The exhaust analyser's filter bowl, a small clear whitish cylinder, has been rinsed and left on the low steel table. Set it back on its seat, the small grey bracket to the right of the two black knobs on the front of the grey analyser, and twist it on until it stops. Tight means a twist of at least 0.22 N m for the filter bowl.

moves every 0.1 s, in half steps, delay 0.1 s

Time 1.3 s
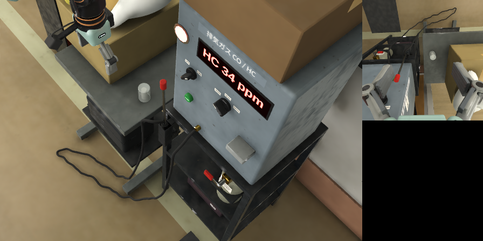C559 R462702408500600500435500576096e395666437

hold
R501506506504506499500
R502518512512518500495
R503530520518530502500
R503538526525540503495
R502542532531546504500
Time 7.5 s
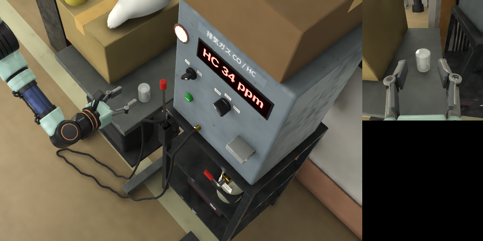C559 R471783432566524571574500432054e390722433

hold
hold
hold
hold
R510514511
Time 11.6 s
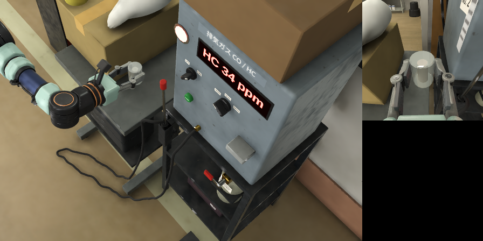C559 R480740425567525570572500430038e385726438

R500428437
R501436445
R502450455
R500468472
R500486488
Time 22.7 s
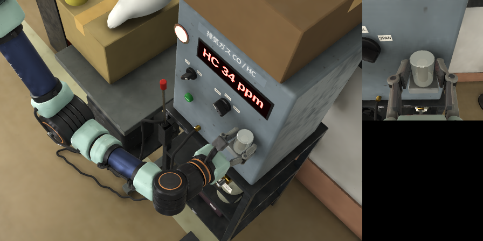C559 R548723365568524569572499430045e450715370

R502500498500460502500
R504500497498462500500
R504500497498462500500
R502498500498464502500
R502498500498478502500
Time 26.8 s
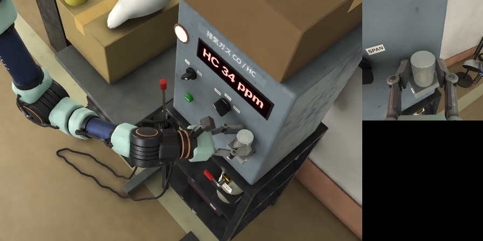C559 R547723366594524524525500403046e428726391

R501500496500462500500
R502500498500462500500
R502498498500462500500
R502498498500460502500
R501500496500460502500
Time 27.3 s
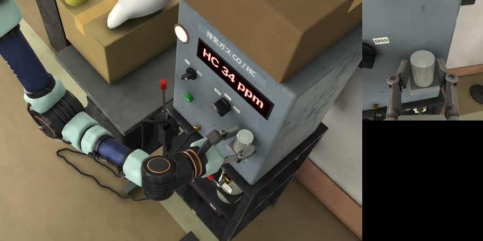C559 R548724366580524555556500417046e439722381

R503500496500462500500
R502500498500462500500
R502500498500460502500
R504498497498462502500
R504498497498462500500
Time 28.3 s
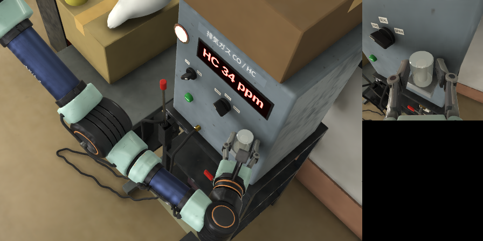C559 R549723364533524591594500466046e470695357

R502502500500500500483
hold
R500500500
hold
hold
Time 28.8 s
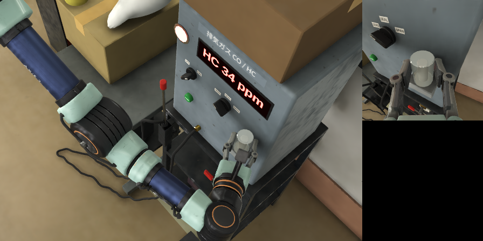C559 R549724365533524591594500466039e470694357

hold
R500500500500506500500
R500502500500522500500
R500502500500534500500
R498502500500538500500
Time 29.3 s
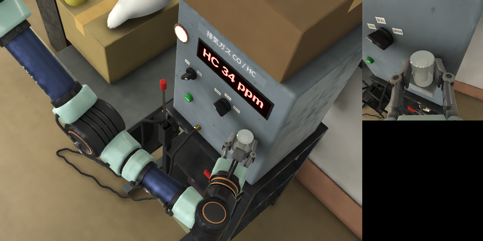C559 R548724365545524586589500454039e462704362

R498502502500538500500
R498502502500538500500
R498502502500538500500
R500502502500538500500
R500502502500538500500
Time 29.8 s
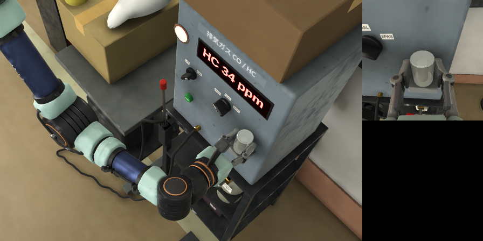C559 R548724365571524567569500427039e448716372

R500502502500538500500
R500502502500536500500
R500502502500538500500
R500502502500538500500
R500502502500538500500
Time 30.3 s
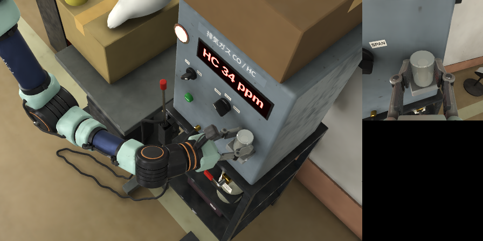C559 R547724366590524537538500408039e434724385

R500502502500532500510
R500502502500516500507
hold
hold
R502500500502494500500
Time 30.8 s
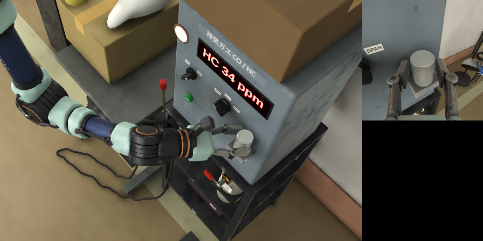C559 R547724366595524520521500402046e427726391

R502500498500478500500
R501500496500466500500
R501498496500462500500
R502500498500462500500
R501500496500462500500
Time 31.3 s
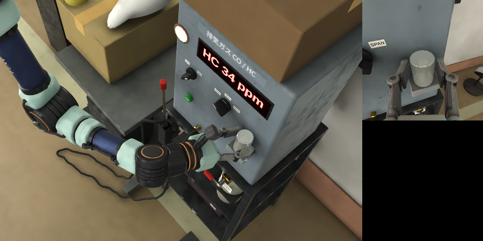C559 R548724366587524543544500410046e434724385

R501498496500462502500
R502498498500460502500
R502500498500460500500
R502500498498462500500
R502500498498462500500
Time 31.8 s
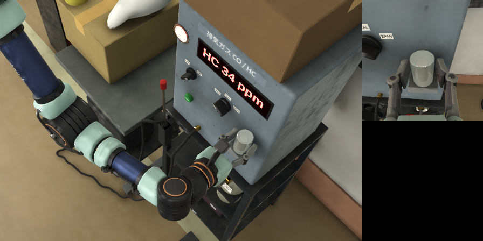C559 R548724365566524571573500432046e448716372

R504500497500462502500
R504498497500462502500
R504498499498462500500
R502500500498468500500
R500500498498482502500
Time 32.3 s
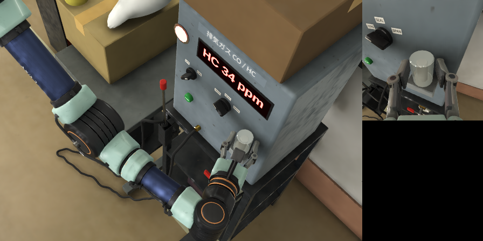C559 R549724365537523590592499462046e465700360

R498500500
hold
R500502500500500500483
hold
hold
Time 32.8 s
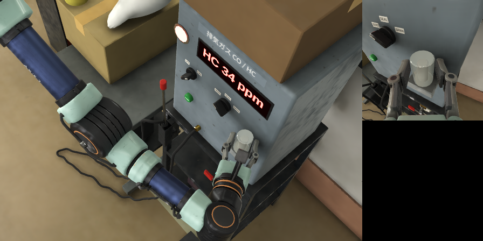C559 R549724364533524591594500466041e470694357

hold
R502500500498506500500
R500502500498520500500
R500502500500532500500
R498502502500536500500
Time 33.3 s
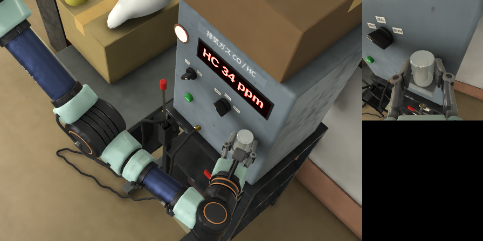C559 R548724365541525588590500457039e466699359

R498502502500536500500
R498502502500536500500
R500502502500534500500
R500502502500534500500
R500502502500536500500
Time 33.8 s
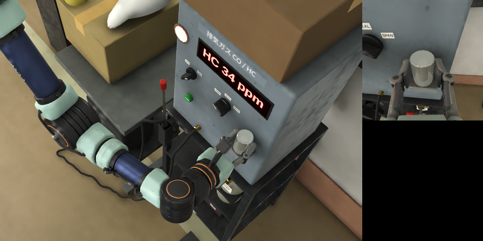C559 R548724365568525569571500430039e450715371

R500502502500536500500
R500502502500536500500
R500502502500536500500
R500502502500534500500
R500502502500530500500
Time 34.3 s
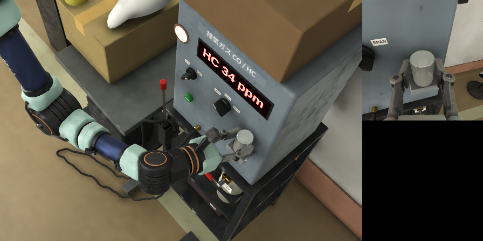C559 R547724366587525543545500411039e437723383

R500502502500526500500
R500502502502524500500
R500502500502520500500
R498502500500512500500
hold
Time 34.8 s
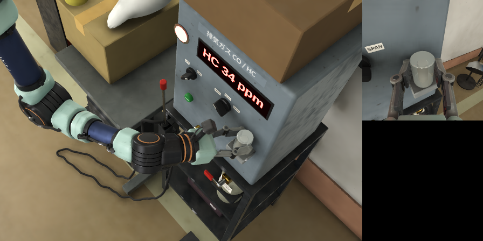C559 R548724366593524527527500404038e430725389

hold
R498502498502504502510
R498502498502504502508
hold
hold
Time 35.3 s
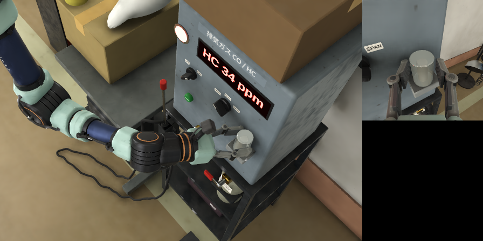C559 R547724366594524525526500403046e429725390

R494496499
R477494495
R460490489500498500518
R445486481500492500500
R440484474500488500536
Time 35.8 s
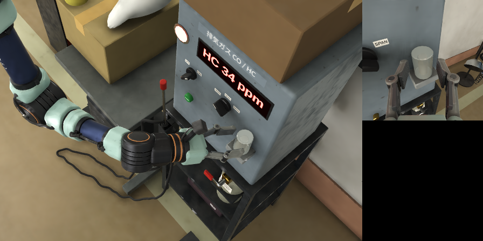C559 R541722364593524526527501404054e426726391

R442484471500486500500
R446486473500486500524
R457490477500486500500
R470492484500490500500
hold
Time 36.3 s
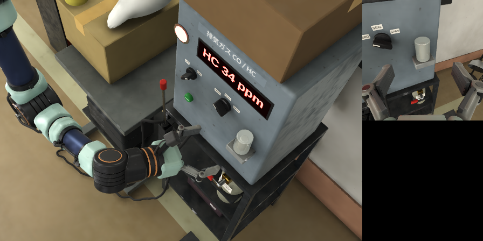C559 R527719357590524536537500407096e424726390

R498500498500498500500
hold
hold
hold
hold
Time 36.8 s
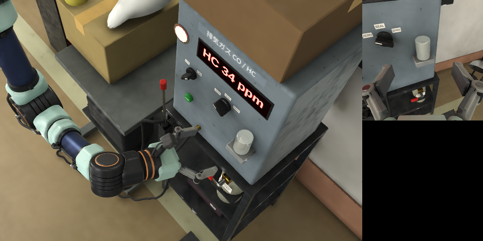C559 R526718357589524538539500408096e424726389

hold
hold
hold
hold
hold
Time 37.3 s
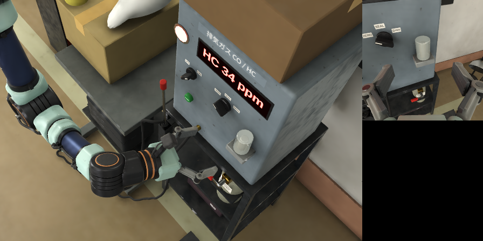C559 R526718357589524538539500408096e424726389

hold
hold
hold
hold
hold
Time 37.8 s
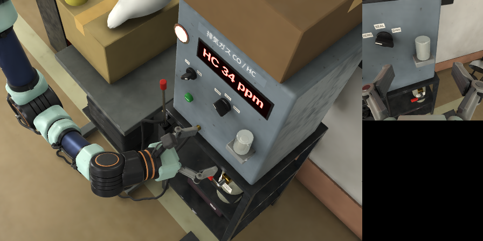C559 R526718357589524538539500408096e424726389

done
